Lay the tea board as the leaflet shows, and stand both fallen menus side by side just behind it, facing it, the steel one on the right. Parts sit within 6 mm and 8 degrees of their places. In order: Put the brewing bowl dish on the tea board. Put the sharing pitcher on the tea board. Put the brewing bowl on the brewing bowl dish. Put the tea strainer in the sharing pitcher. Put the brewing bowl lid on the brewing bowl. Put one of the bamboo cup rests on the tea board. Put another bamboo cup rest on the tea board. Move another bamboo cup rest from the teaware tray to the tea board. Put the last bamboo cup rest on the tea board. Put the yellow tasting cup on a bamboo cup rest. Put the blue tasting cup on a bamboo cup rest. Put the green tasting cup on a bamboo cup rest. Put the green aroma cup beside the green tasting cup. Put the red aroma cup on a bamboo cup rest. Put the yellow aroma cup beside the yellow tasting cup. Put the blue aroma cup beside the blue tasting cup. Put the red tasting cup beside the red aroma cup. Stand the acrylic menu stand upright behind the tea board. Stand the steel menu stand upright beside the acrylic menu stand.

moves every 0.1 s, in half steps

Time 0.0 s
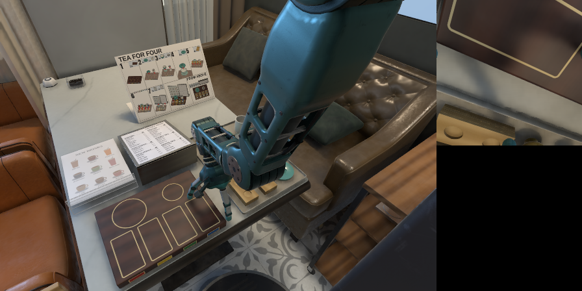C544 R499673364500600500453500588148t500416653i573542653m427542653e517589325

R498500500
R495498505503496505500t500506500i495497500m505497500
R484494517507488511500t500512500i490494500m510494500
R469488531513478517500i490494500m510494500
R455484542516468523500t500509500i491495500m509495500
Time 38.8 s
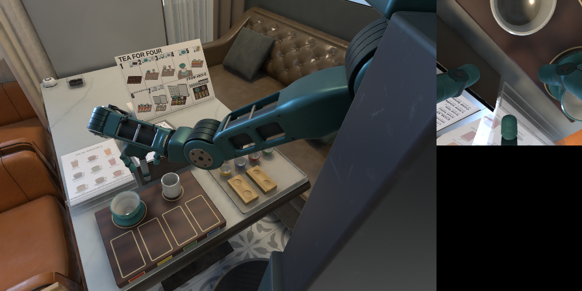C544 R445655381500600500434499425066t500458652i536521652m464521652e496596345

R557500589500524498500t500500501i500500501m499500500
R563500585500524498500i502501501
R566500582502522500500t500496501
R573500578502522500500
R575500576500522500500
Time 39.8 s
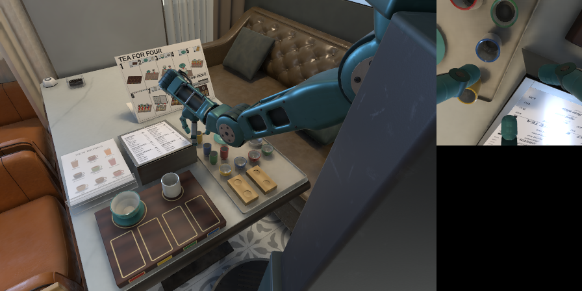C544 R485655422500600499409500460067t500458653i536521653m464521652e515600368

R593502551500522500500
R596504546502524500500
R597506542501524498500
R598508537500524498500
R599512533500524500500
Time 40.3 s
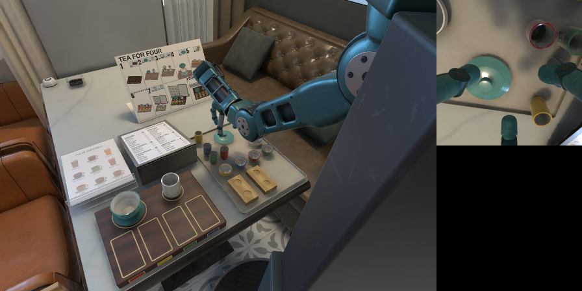C544 R511656434500600499402500481067t500458653i536521653m464521652e527603374

R602516528500522500500
R600520522502522500500
R597532517501522498500
R590544512500520498500
R564550507500514500500
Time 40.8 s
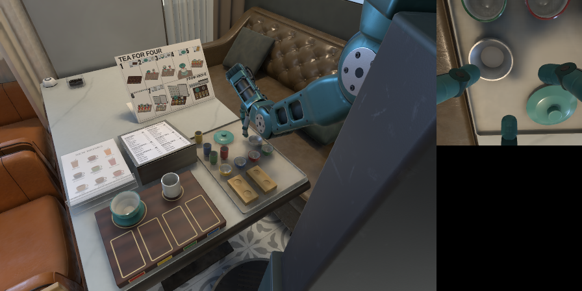C544 R538664440500600499400500501067t500458653i536521653m464521652e540605378

R536548503502508500500
R515530500
R504510499500502500500
hold
hold
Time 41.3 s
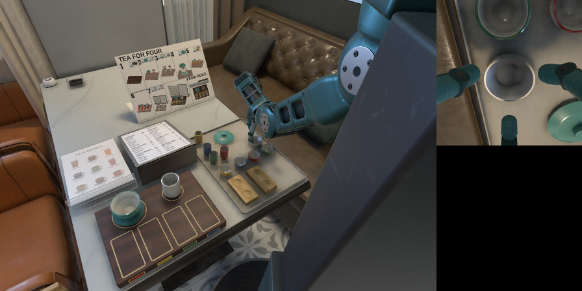C544 R543671440500600500400500506067t500458653i536521653m464521652e542605378

R500516500
R498534500
R498536500
R500530500
R500516500
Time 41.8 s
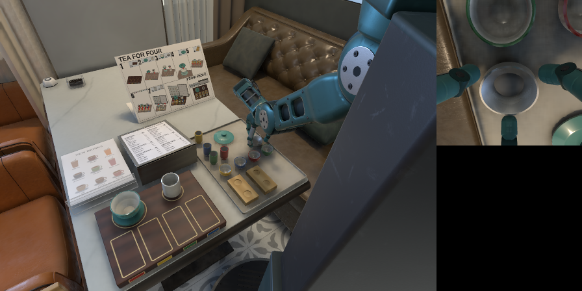C544 R543678440500600499400500505067t500458653i536521653m464521652e542603380

R500504500
hold
Rt500503500i497498500m502499501
Rt500505500i495497500m504498501
Rt500505500m504498500
Rt500505500i495497500m505497500
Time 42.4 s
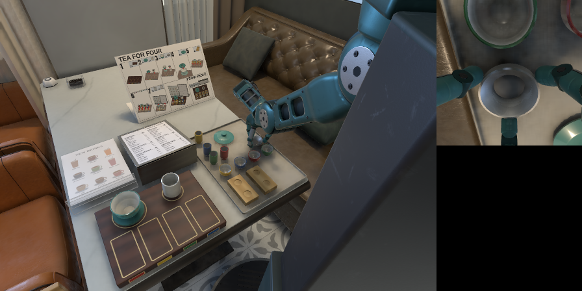C544 R543679440500600500400500505060t500462653i533519653m466520653e542603380

Rt500502500i499499500m501499500
Rt500504499i495497498m506497498
Rt500507498i490494497m510494497
Rt500509497i487493496m513493496
hold
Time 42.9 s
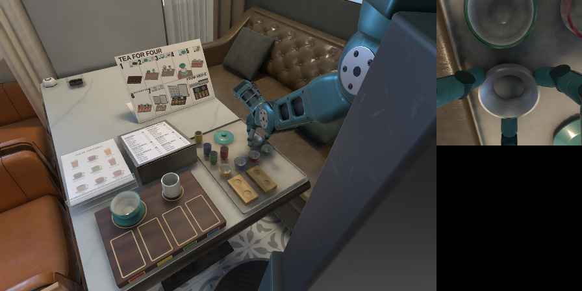C544 R543679440500600500400500505056t500464652i531518652m468519652e542603380

hold
R500496500
R500484500e498482500
R500466500e498464500
R500452502e500456500
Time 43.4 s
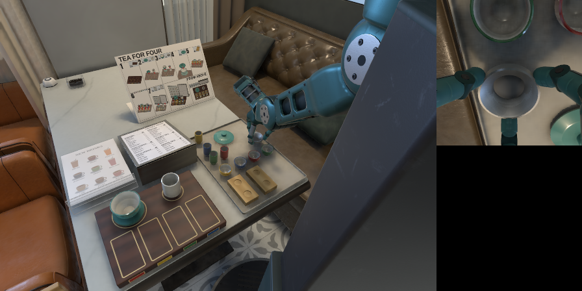C544 R542673440500600500400500505056t500464652i531518652m468519652e542600380

R500448500e501462496
R500454498e499464496
R500460498e500462498
R500464500e498460500
R500474500e499456504
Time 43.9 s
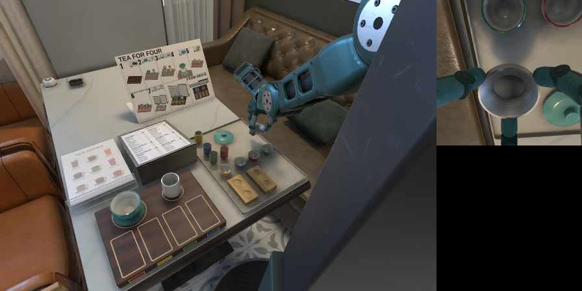C544 R542662440500600500400500505056t500464652i531518652m468519652e542589380

Re499472504
hold
hold
hold
hold
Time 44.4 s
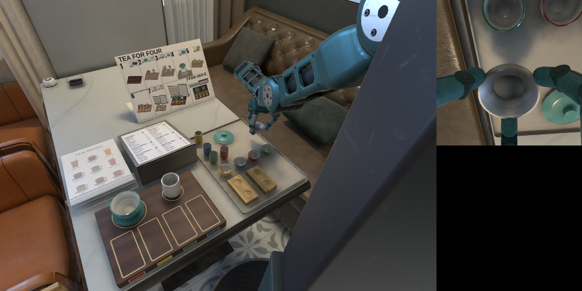C544 R542661440500600500400500505056t500464652i531518652m468519652e542585380

R489478490500496500500
R474460478500488500500
R452462456500480500500
R431470439500472498500
R420480429500468498500
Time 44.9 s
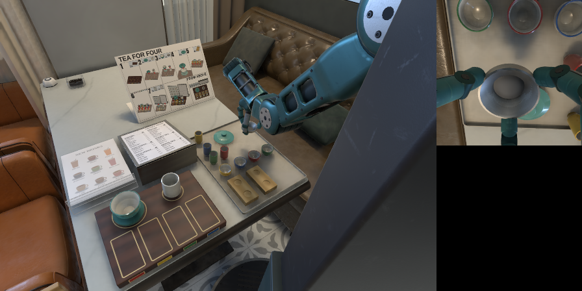C544 R530653430500600500401500488056t500464652i531518652m468519652e539593369

R418488428500466500500
R420494427498466500500
R420498429498466500500
R418500430498466500500
R418500428498466500500
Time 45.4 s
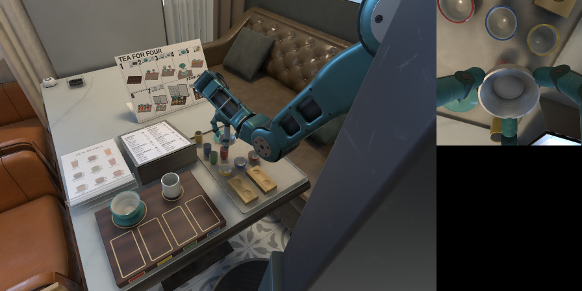C544 R508652410501600500410501457056t500464652i531518652m468519652e534600353

R418500428500466502500
R418502430500466502500
R418500430498466500500
R418500430498466500500
R418500430498468500500
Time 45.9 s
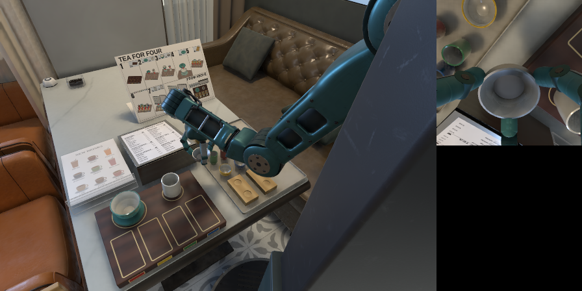C544 R486652391501600500428501431056t500464652i531518652m468519652e528601344

R418500430498468500500
R418500430499466502500
R423500431500468502500
R436500442500472502500
R450500457499478502500
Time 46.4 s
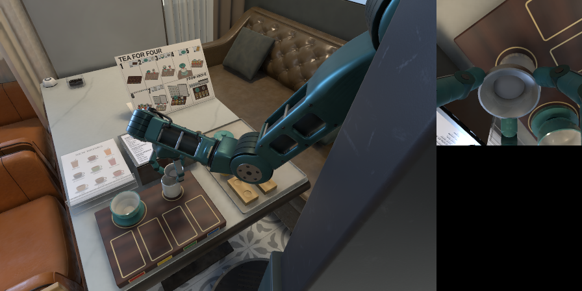C544 R466652373501600501451501413056t500464652i531518652m468519652e519599337

R474500478
R492498494
R500498500500500500500
hold
R500502500
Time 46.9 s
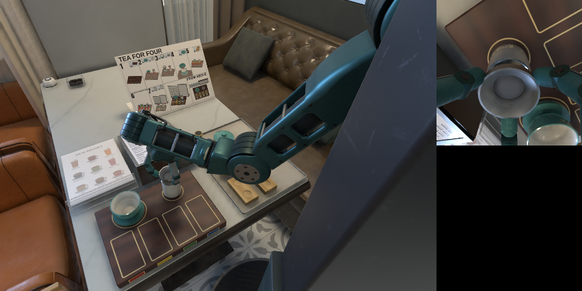C544 R463652371501600500453500412056t500464652i531518652m468519652e518598336

R500510500
R500518502
R500520502
R500516502
R500514500
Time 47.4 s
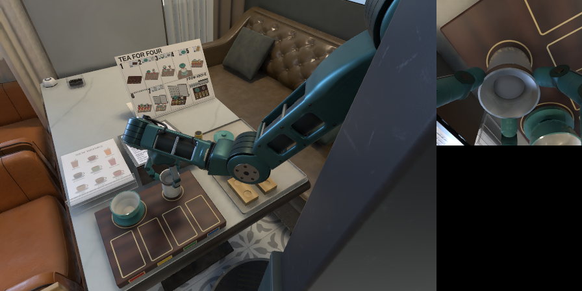C544 R463656372501600500453500412056t500464652i531518652m468519652e518598336

R500514500t500506499i491495498m509495498
R502510500t500502499i497498499m503498499
Rt500499500i501500500m499500500
Rt500499500i501501500m499501500
Rt500498500i502501500m498501500
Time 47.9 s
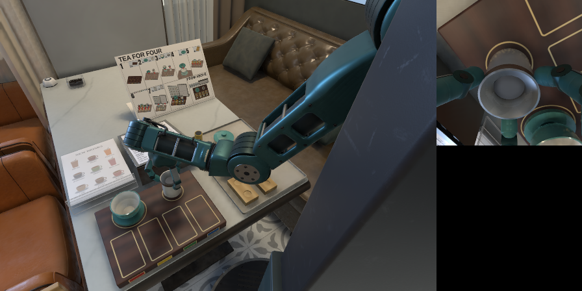C544 R463658372501600500453500412059t500463652i532519653m466520652e518598336

Rt500498500i502501500m498501500
Rt500496500i504502500m497502500
hold
Rm499501500
hold
Rt500499500
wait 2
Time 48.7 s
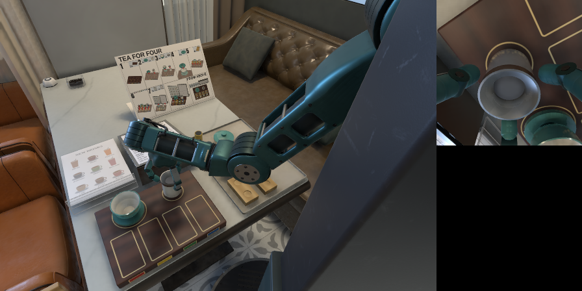C544 R463658372501600500453500412067t500458652i536521653m463521652e518598336

R500474500
R503454505500498500500t500502500i497499500m502499500
R521464536500492500500t500508500i493496500m507496500
R542488568498484500500t500512500i489494500m510494500
R552498584498480500500t500512500i489494500m510494500
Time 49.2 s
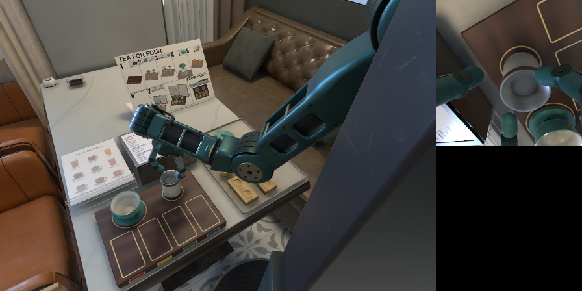C544 R468651379500600500459500409055t500465652i531518653m469518652e521599338

R553500588500480500500t500511500i490494500m510494500
R553500588502480500500t500502500i496498499m504498499
R553502586502480500500t500506498i492495497m508495497
R551502586502480500500t500503500i498499500m503498500
R553502586500480500500t500503499i497498499m503498499
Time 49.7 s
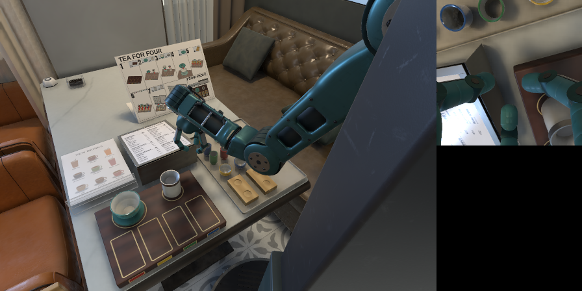C544 R482652403501600499477500403030t500476651i520511651m480512651e529601346

R553504588500480502500t500499501i501501501m498501501
R551506588502480501500t500500501i499499500m501500500
R551510586502482500500t500504499i495497498m505497498
R552514584502482500500t500500501i500500501m499500500
R552518584502480501500t500499500i502501501m499501501
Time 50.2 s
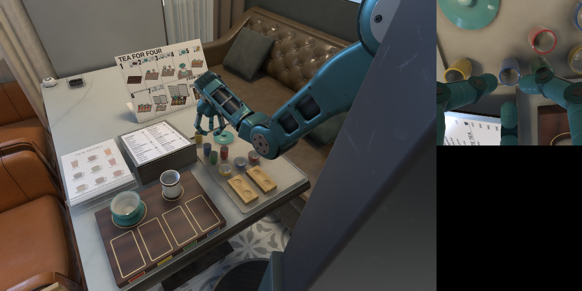C544 R496654427501600499495499400025t500478652i517510651m482510650e534599356

R552524584500480502500t500498501
R549534580500482500500
R543546572502484500500
R529552548502488501500
R515548525
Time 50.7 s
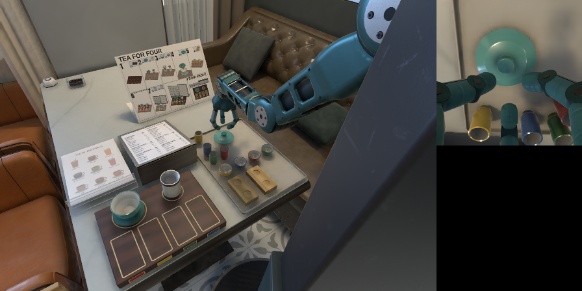C544 R508665446500600499511499401031t500476653i520512652m479512652e536592370

R506530509502498500500
hold
R500502498
hold
R498504499
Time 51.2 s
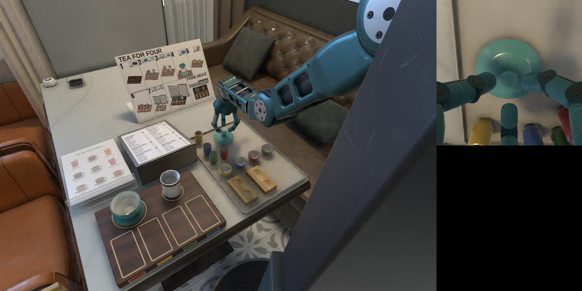C544 R509668448500600500512500401031t500476653i521512652m479512652e536590373

R498516500
R498530500
R498534500
R498530500
R500516500
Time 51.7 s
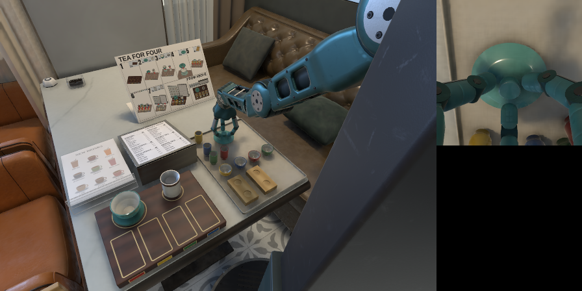C544 R509675448500600500512500401031t500476653i521512652m479512652e534585377

hold
hold
Rt500503500i498499500m502499500
R500502500t500509500i493496500m507496500
Rt500507500i495497500m505497500
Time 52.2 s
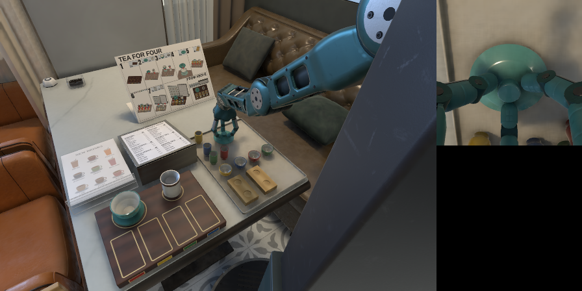C544 R509676448500600500512500401027t500479653i519511652m481511652e533585378

R500500500t500504498i495497498m505497498
Rt500506497i491495496m508495496
Rt500508495i489494494m510494494
Ri490494495m509495495
Rt500508497m509495496
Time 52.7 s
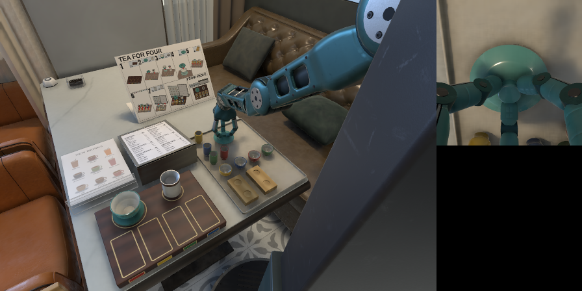C544 R509676448500600500512500401019t500482652i516509652m485509651e534585378

hold
hold
R495476497
R492450492
R482434478500502500500
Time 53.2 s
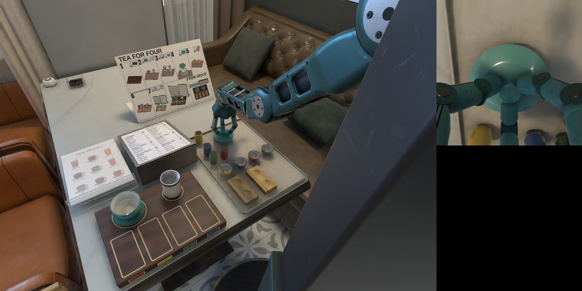C544 R508671447500600500512500401019t500483652i516509652m485509651e535590373

R469428458
R457432443500504500500
R446442433500506500500
R441454428498506500500
R438464427498506499500
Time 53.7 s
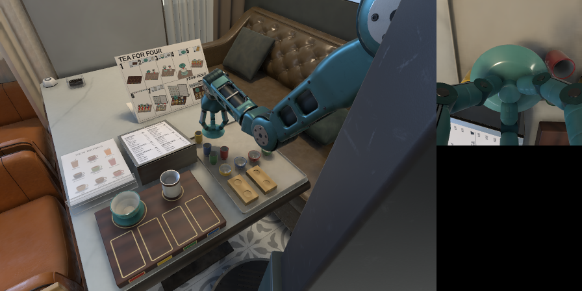C544 R496654431500600500508500400019t500483652i516509652m485509651e534598359

R437470423498506499500
R437476421500506500500
R435480422500506500500
R435484422498506500500
R435486422498508500500
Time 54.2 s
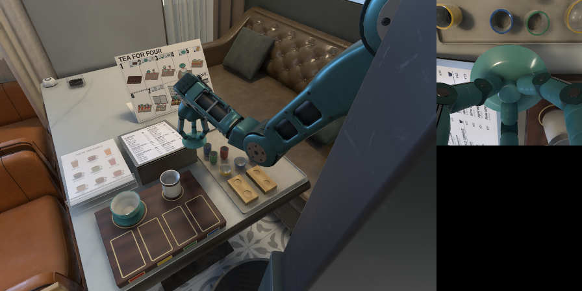C544 R479648410500600500502500400019t500483652i516509652m485509651e528599349

R434488420
R434490420500506500500
R436492419498506500500i491493496m508494496
R436494419498506500500i491493496m508494496
R434494420500506500500i491493496m508494496
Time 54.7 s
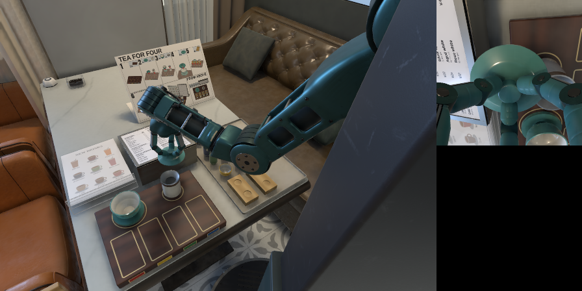C544 R461646388500600500496500400019t500483652i515509652m485509652e519597342

R434496420500506498500i491493495m508494495
R434498420498506500500i491493495m508494495
R436500419498506500500i491493495m508494495
R436500419500506500500i491493495m508494496
R437506421500506500500i491493495m508494496
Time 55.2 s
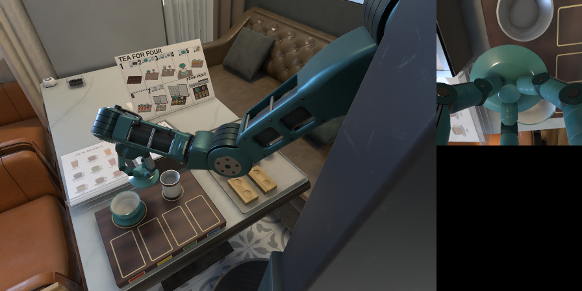C544 R443645366500600500490500400019t500483652i515509652m485509651e506590334

R437514423498506500500i491493495m508494496
R449522437498506500500i492493495m508494496
R467530459i492493495m508494496
R484526479i492493495m508493496
Ri492493495m507493496
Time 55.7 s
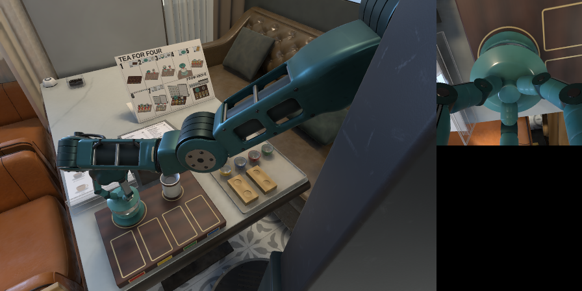C544 R431652351501600500486500401019t500483652i515509652m485509651e493580329

R500500500i492493495m507493496
Ri492493495m507493496
Ri492493495m507493496
R500506500i492493495m507493496
R502516501i492492495m507493496
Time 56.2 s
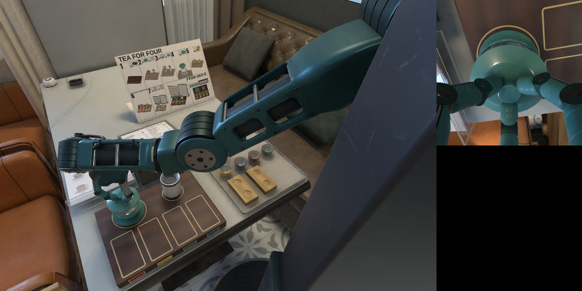C544 R431652351500600500486500401019t500483652i515509652m485509651e493579329

R503522503i492492495m507493496
R503522503i492493496m507493497
R500514500t500503498i496497498m503497498
R500504500t500499500i501500500m500500499
Rm499501500
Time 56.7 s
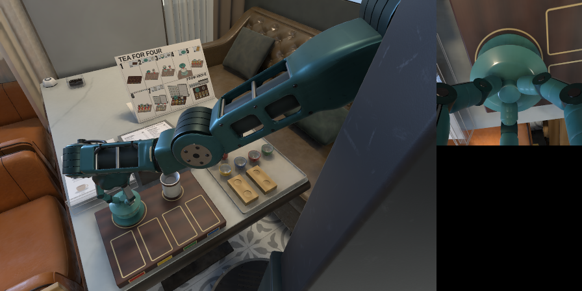C544 R432656352500600500486500401020t500482652i516509652m484509652e492578329

Rt500498500i501501500m499501500
Rt500498500i502501500m499501500
hold
Rm499501500
Ri500500499
Ri499500500
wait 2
R500486500
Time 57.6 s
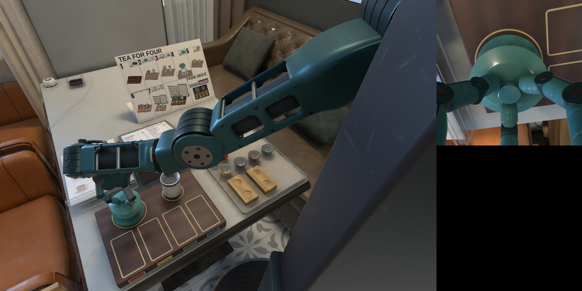C544 R432656352500600500486500401025t500479652i518510652m482510652e492578329

R498464500
R518464508t500493500i506503500m494503500
R554482517500498500500t500487500i511506500m489506500
R581494525t500483501i515509501m485509501
R595498532500496500500t500482500i517510501m483510501
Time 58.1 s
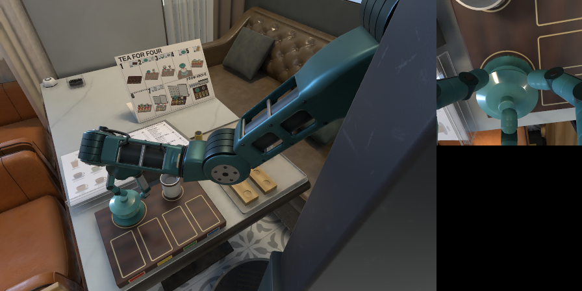C544 R444650356500600500488500401051t500465653i529516652m471517652e505590330

R604500536500496500500t500482500i517510501m483510501
R606502537500496498500t500484500i515509500m486508500
R604502536500496498500t500490500
R604502536500494500500
R604502536502494500500
